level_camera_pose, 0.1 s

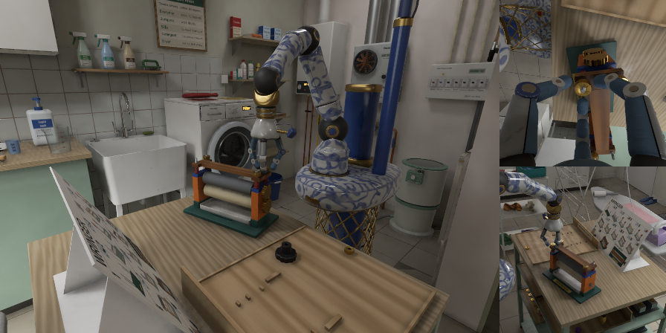R 49 249 781, 1 100 0, -94 1 -33, 36, tips 0 -26 147, 23 13 146, -23 13 147. Base. Camera 444, 0 30 95, 100 -1 0
R512562445501600500406501467036t500500500i500500500m500500500 B500500500

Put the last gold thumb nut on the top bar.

R512560445501600500406501466036t500499499
